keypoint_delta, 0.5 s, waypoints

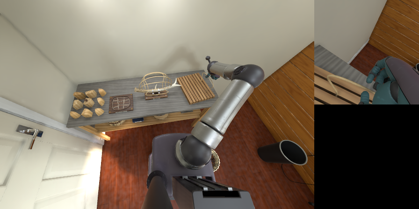R 469 699 686, -11 96 24, 95 4 30, 8, tips 18 30 106, 18 64 108, 6 43 74, -10 40 66, -21 39 60. Base. Head 0 60. Camera 865, 0 87 50, 100 0 0

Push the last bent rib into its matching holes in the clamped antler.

R498509499506501502494500498t500505500i500495500m500500500r500500500l500500500 B500500500
